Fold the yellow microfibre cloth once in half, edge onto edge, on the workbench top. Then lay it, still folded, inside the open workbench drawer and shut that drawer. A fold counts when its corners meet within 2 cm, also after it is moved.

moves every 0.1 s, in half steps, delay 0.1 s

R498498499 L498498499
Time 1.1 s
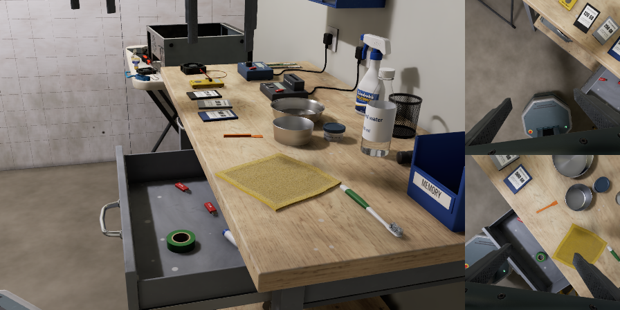C525 R492555504500600500586500448128e476451428 L401550595500600500586500448128e318478614

hold
R505496495500502500500
R514496489501504498500
R528496479501506498500e497502488
R540498470501508498500e498508482
R554500460503512497500e496512476
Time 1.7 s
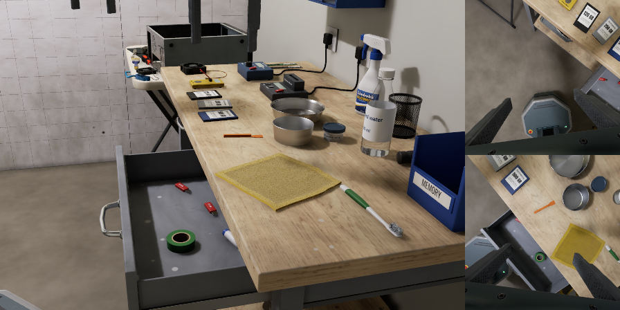C525 R494555503500600501585500447128e475452427 L401550595500600500586500448128e318478614

R564502450503514497500e495516468
R573506442503516497500e494522466
R577510433503518497500e493528463
R579516424504520499500e493532463
R577522416504520499500e493538461
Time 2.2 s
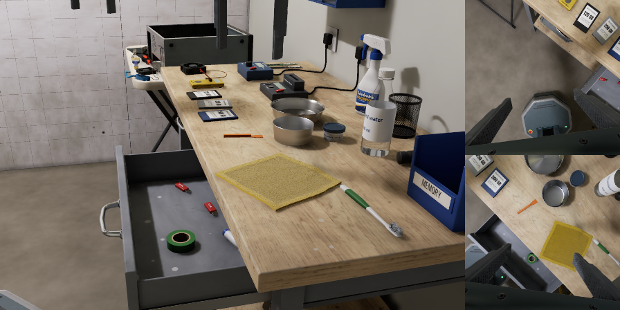C525 R509557493502600503579501438128e474457418 L401550595500600500586500448128e318478614

R574530413504520499500e490542459
R569540410504520499500
R563548409504518501500
R553556411503516503500e494562473
R544562418503514503500e497574478
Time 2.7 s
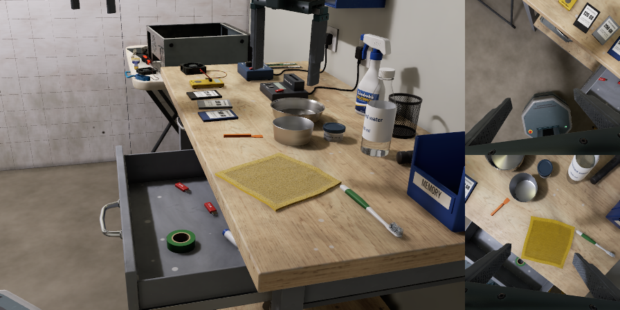C525 R525564475501600507569504428128e472466409 L401550595500600500586500448128e318478614

R534570426501512504500e495584481
R528574434501510506500
R520576446501508506500
R516574455501506506500
R510568465501504504500e503570512
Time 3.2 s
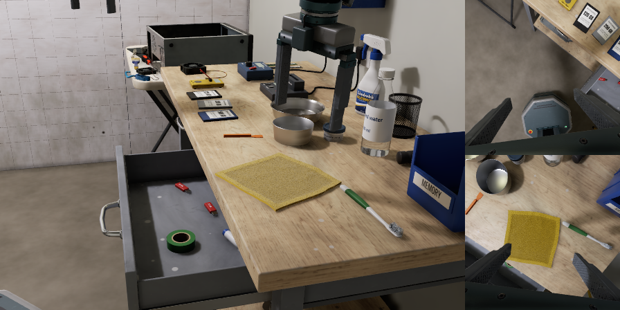C525 R534579459497600509562509422128e471480406 L401550595500600500586500448128e318478614

R508564473501502504500e502562516
R506556480e505554519
R504550489499500502500e506552525 L496498499
R502542491499500502500
R501532496
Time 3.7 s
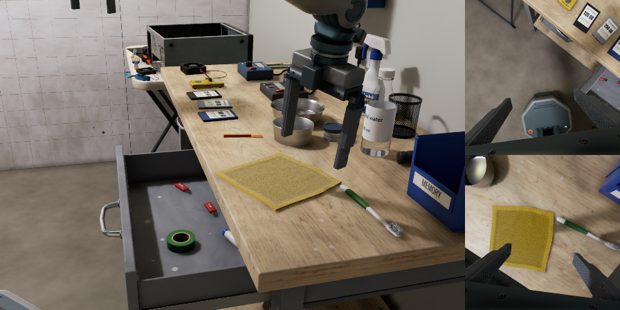C525 R536594453494599510560512421128e471492408 L401550595500600500586500448128e318478614

R499524496500498502500
R500516498
R498510499
hold
hold
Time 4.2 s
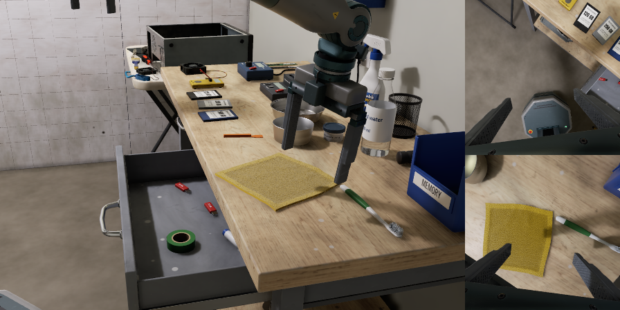C525 R537600453492599510561513422128e472498411 L401550595500600500586500448128e318478614

hold
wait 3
R494494499
hold
hold
hold
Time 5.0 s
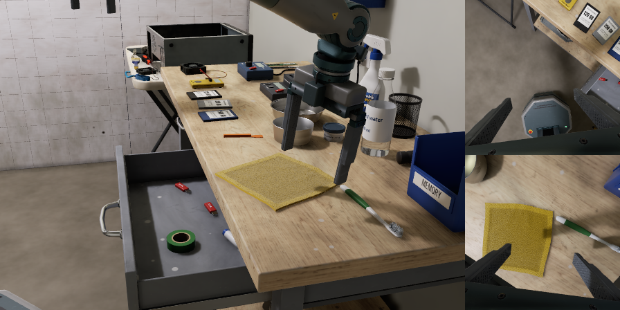C525 R537600453492599510561512422128e472498411 L401550595500600500586500448128e318478614

hold
R498514499500500500460e504516516
R500534498500500500460
R500550498500502500460
R500556500500502500460
R500554498500502498460
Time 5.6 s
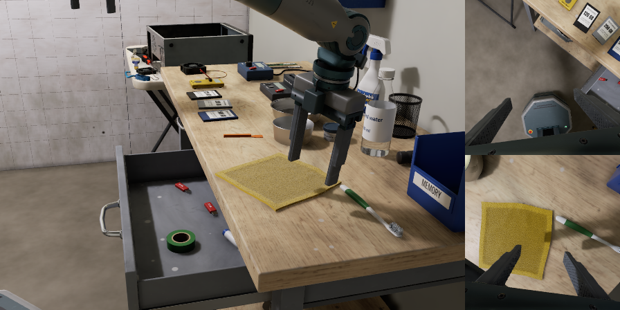C525 R537604453492599510561513421087e472501413 L401550595500600500586500448128e318478614

R500550498500500498475
R498542499
R498532499
R496520501
hold
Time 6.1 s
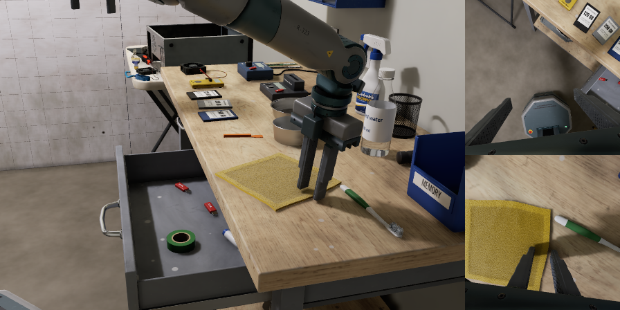C525 R537615453492599510560512421033e471509417 L401550595500600500586500448128e318478614

hold
hold
R498502499500500500492
R498502499500500500484
hold
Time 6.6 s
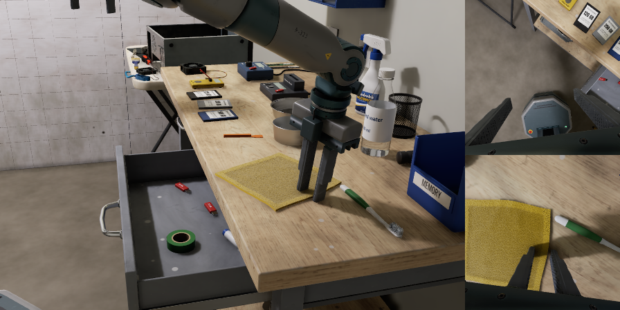C525 R537616453493599509560512421032e471510418 L401550595500600500586500448128e318478614

R496500501500500500493
hold
R496498501
hold
R496498501500500500495
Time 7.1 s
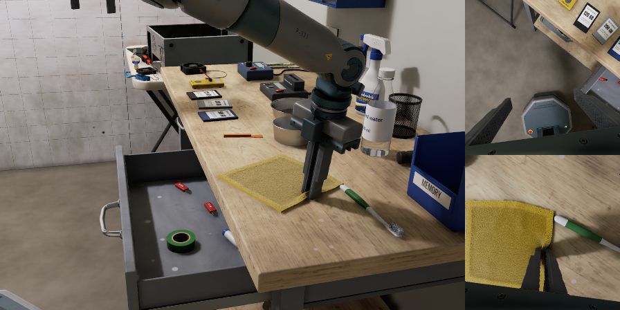C525 R537616453493599509560512421008e471510418 L401550595500600500586500448128e318478614

hold
hold
hold
R494490501495500497500
R490474509488500491500
R482458519479500482500
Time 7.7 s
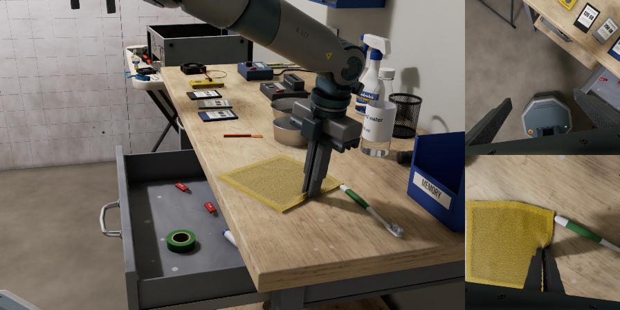C525 R537615453493599508560510421004e471510418 L401550595500600500586500448128e318478614

R472448531474500477500
R459448545470500476500
R453456554468500477500
R449466561468500477500
R448474566470500476500
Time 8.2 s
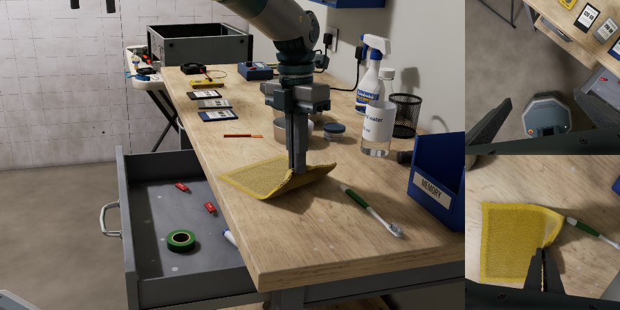C525 R530606461509599487560484421004e472500414 L401550595500600500586500448128e318478614

R456482556475500479500
R473490533
R489494513
R496496501
hold
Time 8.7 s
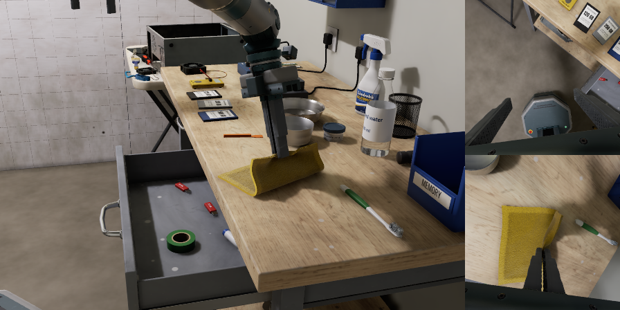C525 R524604470520595474557467425004e473505419 L401550595500600500586500448128e318478614

hold
R484504518492500494500
R469508536485500487500
R459514551480500484500
R458516549480500484500
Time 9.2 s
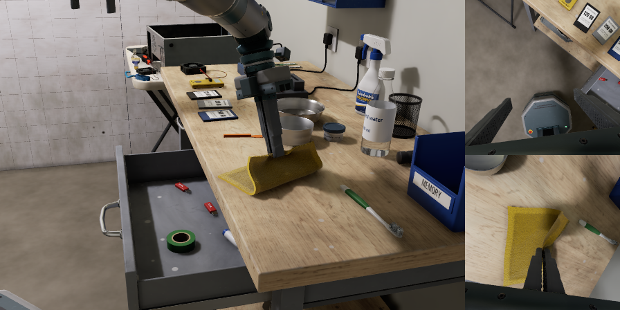C525 R521605474523592470556462426004e473508421 L401550595500600500586500448128e318478614

R463518544485500489500
R468520536
R471520534
R474520531500500500520
R480514521
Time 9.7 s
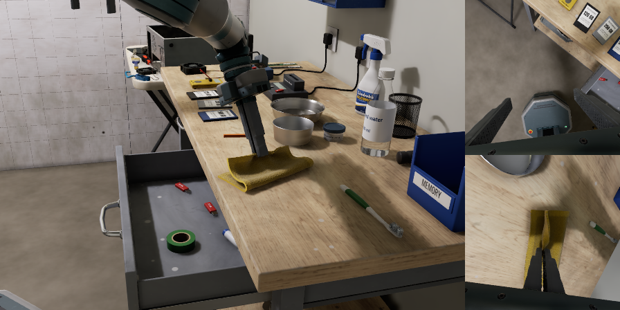C525 R514610483528588462553453430004e473518431 L401550595500600500586500448128e318478614

R488506511
hold
hold
hold
R494470501512500507507
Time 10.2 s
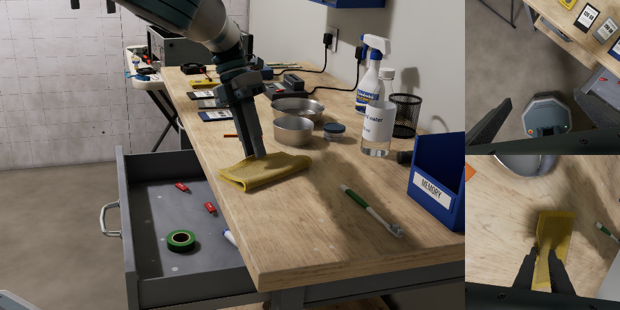C525 R513611485528588462554453430024e472521434 L401550595500600500586500448128e318478614

R492444502522496515511
R490432494524482521500
R486446485520464522500
R484466477510444518500
R486480475506432515503
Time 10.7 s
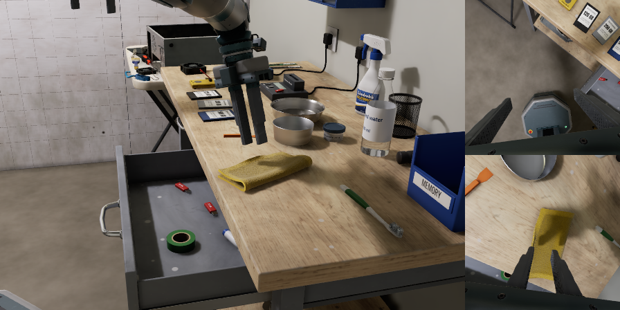C525 R511602484521595477567469433035e473510424 L401550595500600500586500448128e318478614

R485488473503424512500
R484492469501422512500
R483492465500422510500
R483494465502422510503
R482494465502422510500
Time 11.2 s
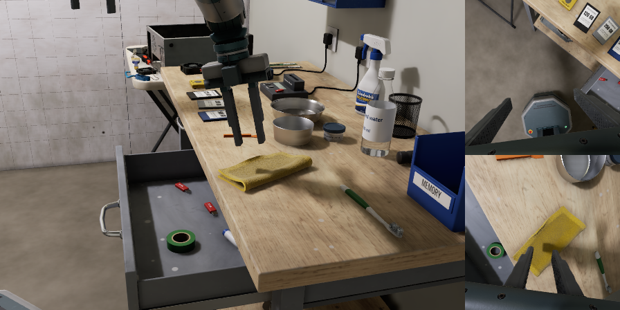C525 R508600478522597491595477479041e472496412 L401550595500600500586500448128e318478614

R482494465503422512500
R482492465501422512500
R481494463501422512503
R481492463502422510500
R480494466502426510500
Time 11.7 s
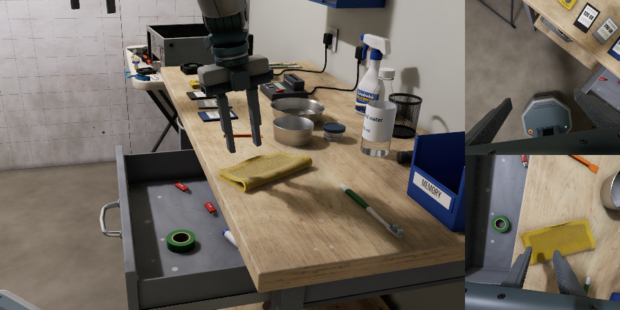C525 R505599470515599503592485536044e470482405 L401550595500600500586500448128e318478614

R486494475501448506500
hold
hold
hold
hold
R494526499500502500500
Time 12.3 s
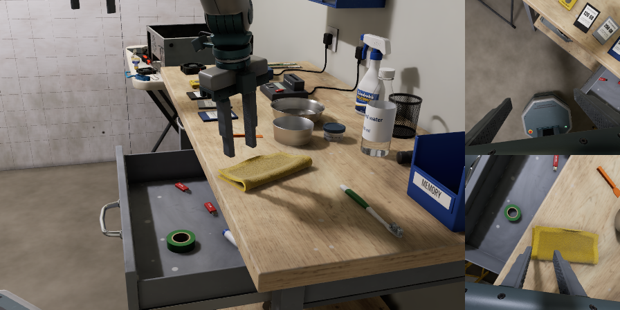C525 R503599466510599507579488560044e469476402 L401550595500600500586500448128e318478614

R491556498500506500500
R489576498500508500500
R493574497500508500500
R494560499
R496546499
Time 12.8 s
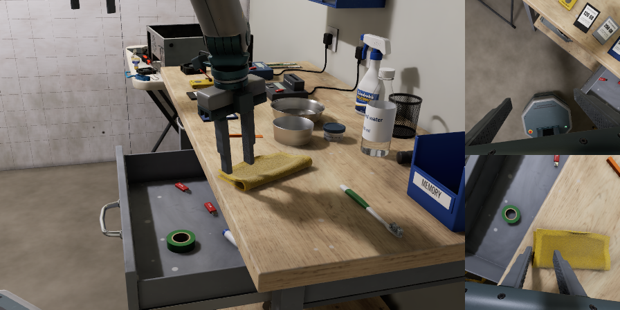C525 R502610466510599507581488557044e470484404 L401550595500600500586500448128e318478614

R496526499
hold
hold
hold
hold
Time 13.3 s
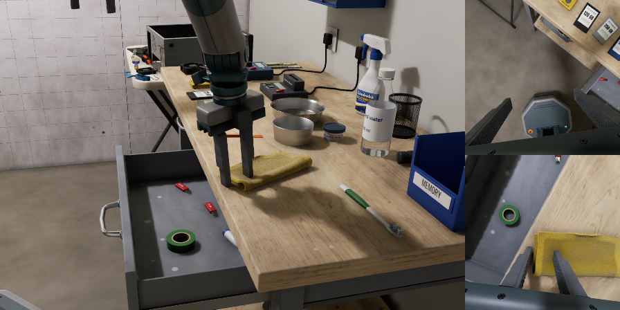C525 R502616466510599507582488556044e470489406 L401550595500600500586500448128e318478614

R498502499500500500490
hold
hold
R496500499500500500497
hold
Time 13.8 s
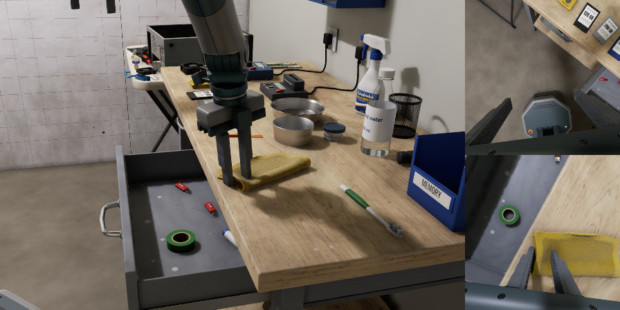C525 R502616466510599507582487556031e470489406 L401550595500600500586500448128e318478614

hold
hold
R496500499498500500490
hold
hold
hold
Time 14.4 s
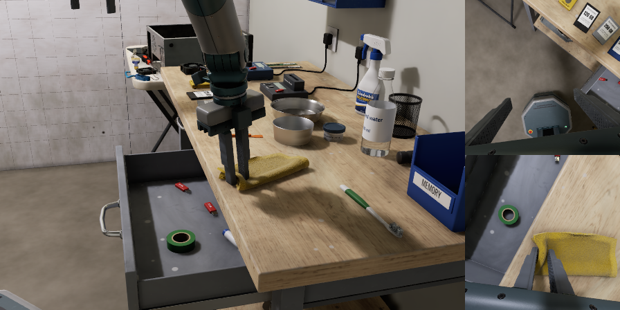C525 R502616466511599507582487556021e470489406 L401550595500600500586500448128e318478614

R495500497500500500490
hold
R495502497
hold
R495502497499500502494
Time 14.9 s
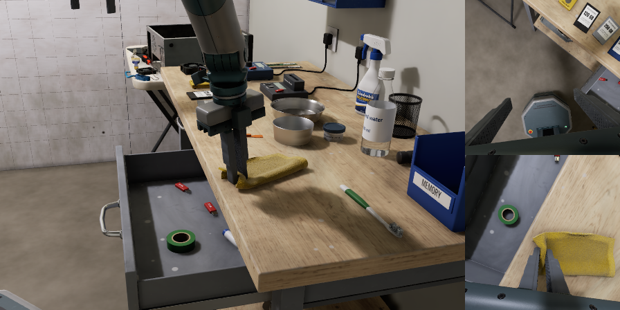C525 R502615466511599507582487556013e470489406 L401550595500600500586500448128e318478614

R495502497499500502494
R496498499499500502495
R500478502497500505495
R505452505496500507500
R510428508494500510500
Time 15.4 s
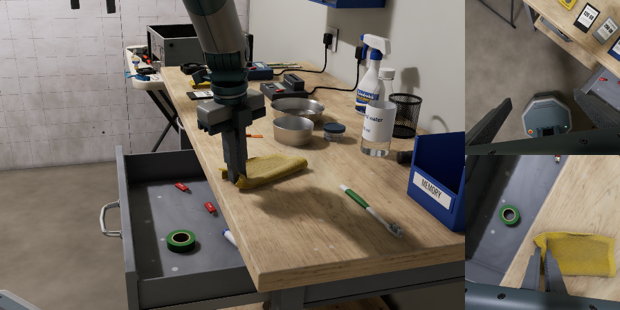C525 R502615466510599506582489556008e470489406 L401550595500600500586500448128e318478614

R511412510494500510500
R508396508494500508500
R508382508495500505500
R505372505497500505500
R505368505497500505500e490454482
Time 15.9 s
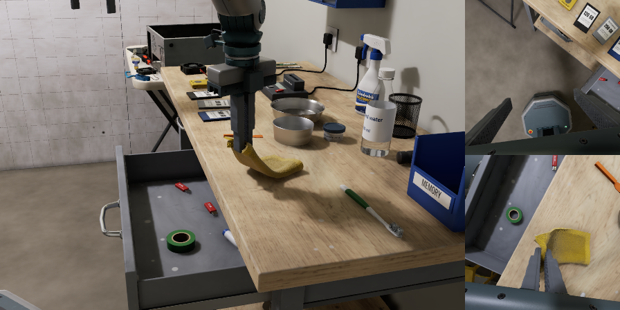C525 R505596468504600502582496557008e470480404 L401550595500600500586500448128e318478614

R505368505497500505500
R505376505497500505500
R503412503
R500454500
hold
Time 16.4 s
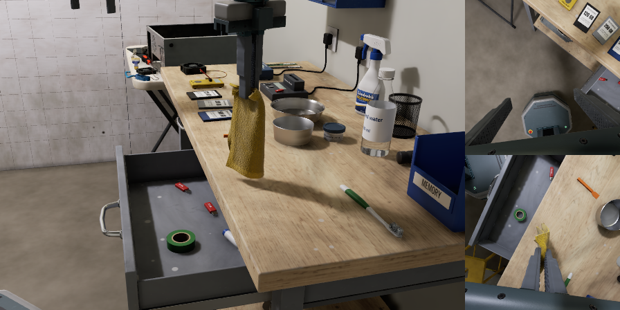C525 R507570469501600500582499557008e467470400 L401550595500600500586500448128e318478614

hold
hold
hold
hold
R475498491500524500500
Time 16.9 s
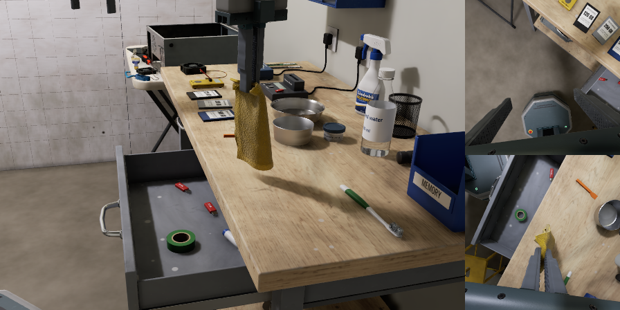C525 R507569469500600500582500557008e467470400 L401550595500600500586500448128e318478614

R453502484500548500500
R433504477500568500500
R427504476500572500500
R429504476500572500500
R431504477500572502500
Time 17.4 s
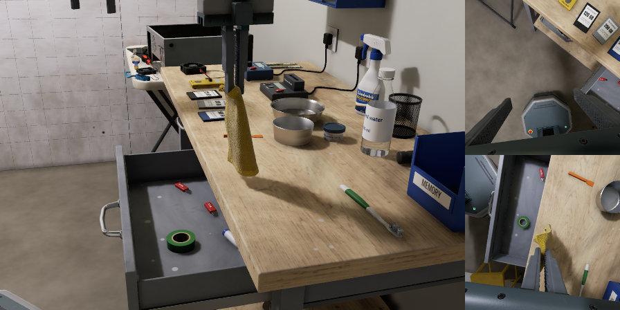C525 R498570466501600500596499527008e465463397 L401550595500600500586500448128e318478614

R431506477500574502500
R431506477500574502500
R430506475500574500500
R431508477500574500500
R436510480500574500500
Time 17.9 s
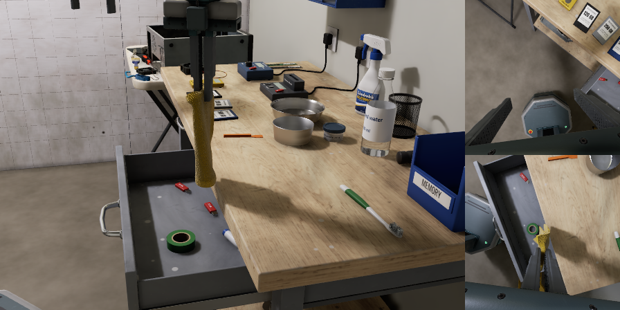C525 R484571462500600500596500473008e461455395 L401550595500600500586500448128e318478614

R441514483500574502500e494500491
R447518486500572502500
R452526487500572500500
R451552491500568500500
R447582494500564500500
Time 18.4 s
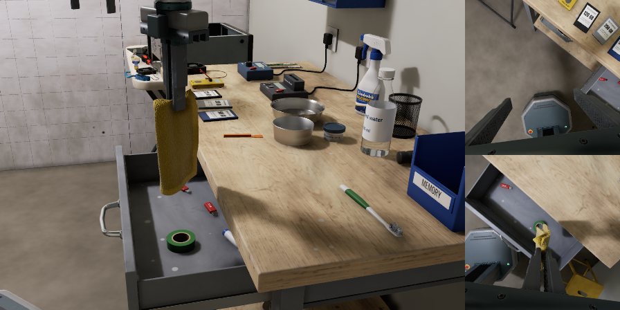C525 R472575458500600500569500427006e459454393 L401550595500600500586500448128e318478614

R458608504500560500500
R474620512500554500500
R485622530500544500500
R486616544500534500500
R480600562
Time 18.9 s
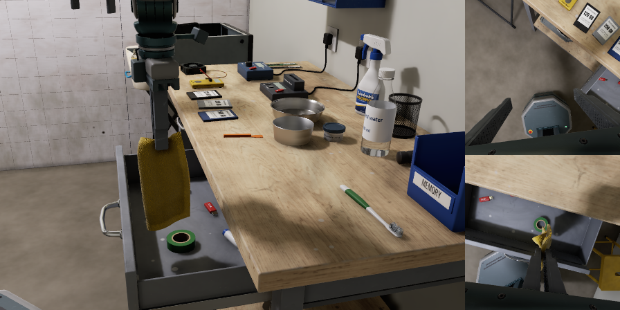C525 R464597460499600500532500405006e466470398 L401550595500600500586500448128e318478614

R477584577500510498500
R474566590
R474554597
R474544599
R474542597
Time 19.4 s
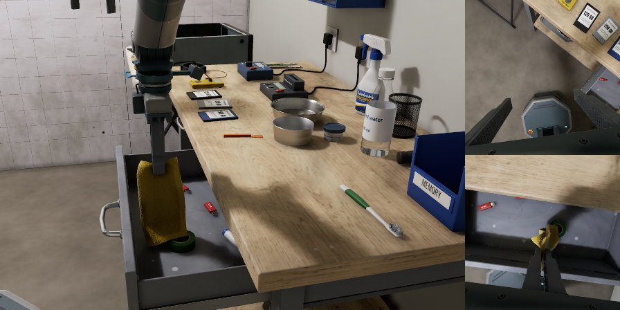C525 R460616476499600499524499403006e471497410 L401550595500600500586500448128e318478614

R475544592498500499500e502596578
R475550586493500497500e500594586
R478556579489500496500
R480560573485500495500
R481562568482500494500
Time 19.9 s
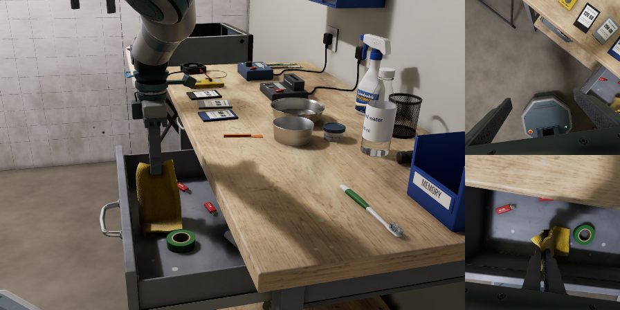C525 R455627496500600496524496403006e472517426 L401550595500600500586500448128e318478614

R481564566482500494500
R481564568482502494500
R480562564482502494500
R483554559484500493500
R485546549488500495500
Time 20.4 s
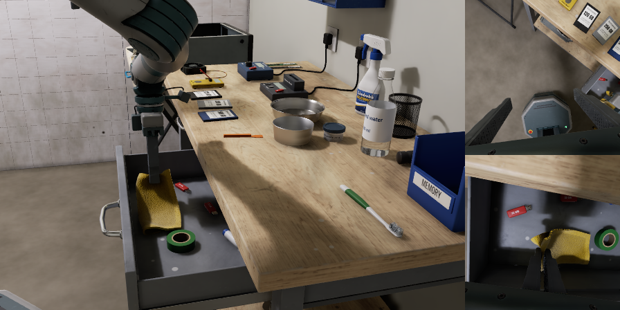C525 R452641511503598483523482404006e467536448 L401550595500600500586500448128e318478614

R486540544491500496500
R489536540493500496514
R490526527
R495512514498500499500
hold
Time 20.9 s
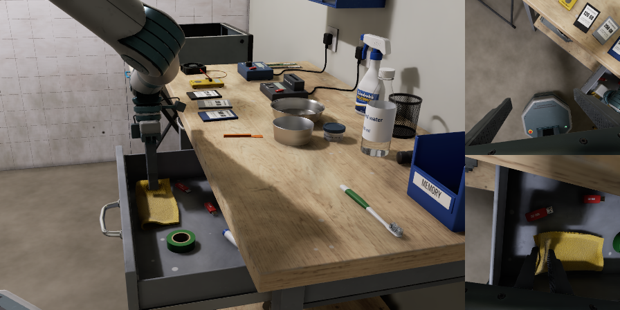C525 R449650520506597475523475406020e460545463 L401550595500600500586500448128e318478614

hold
R498498499
hold
hold
hold
hold
